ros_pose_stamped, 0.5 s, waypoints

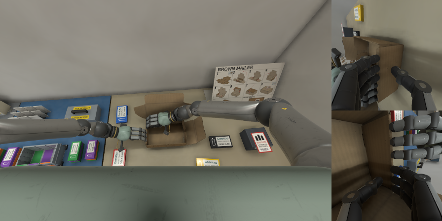R 444 92 74, -5 82 -58, -3 57 82, 15, tips 0 -17 145, 23 16 146, 0 16 146, -23 16 147. L 369 135 70, 5 -79 -61, 0 61 -79, 22, tips 0 18 145, 23 -23 148, 0 -22 148, -23 -21 148. Base. Head 0 60. Camera 112 0 814, 50 0 -86, 0 -100 0
right_pose: {position: {x: 0.4440, y: 0.0923, z: 0.0745}, orientation: {x: 0.025, y: -0.887, z: -0.461, w: 0.012}}
right_gripper: {position: 0.0154}
right_thumb: {thumb_x: 0.0000, thumb_y: -0.0173, thumb_z: 0.1451}
right_index: {index_x: 0.0230, index_y: 0.0158, index_z: 0.1464}
right_middle: {middle_x: 0.0000, middle_y: 0.0158, middle_z: 0.1465}
right_ring: {ring_x: -0.0230, ring_y: 0.0158, ring_z: 0.1465}
left_pose: {position: {x: 0.3695, y: 0.1347, z: 0.0699}, orientation: {x: -0.011, y: 0.897, z: -0.441, w: 0.020}}
left_gripper: {position: 0.0220}
left_thumb: {thumb_x: 0.0000, thumb_y: 0.0177, thumb_z: 0.1450}
left_index: {index_x: 0.0230, index_y: -0.0227, index_z: 0.1479}
left_middle: {middle_x: 0.0000, middle_y: -0.0220, middle_z: 0.1478}
left_ring: {ring_x: -0.0230, ring_y: -0.0212, ring_z: 0.1477}
base: {forward: 0.0000, left: 0.0000, turn_left: 0.000}
head: {pan: 0.001, tilt: 1.046}

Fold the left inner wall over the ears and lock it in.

right_pose: {position: {x: 0.4431, y: 0.0583, z: 0.1094}, orientation: {x: 0.022, y: -0.905, z: -0.424, w: 0.018}}
right_gripper: {position: 0.0404}
right_thumb: {thumb_x: 0.0000, thumb_y: -0.0317, thumb_z: 0.1451}
right_index: {index_x: 0.0230, index_y: 0.0267, index_z: 0.1459}
right_middle: {middle_x: 0.0000, middle_y: 0.0277, middle_z: 0.1461}
right_ring: {ring_x: -0.0230, ring_y: 0.0284, ring_z: 0.1464}
left_pose: {position: {x: 0.3689, y: 0.1400, z: 0.0575}, orientation: {x: -0.017, y: 0.910, z: -0.414, w: 0.016}}
left_gripper: {position: 0.0000}
left_thumb: {thumb_x: 0.0000, thumb_y: 0.0181, thumb_z: 0.1453}
left_index: {index_x: 0.0230, index_y: 0.0093, index_z: 0.1358}
left_middle: {middle_x: 0.0000, middle_y: 0.0057, middle_z: 0.1375}
left_ring: {ring_x: -0.0230, ring_y: 0.0027, ring_z: 0.1394}
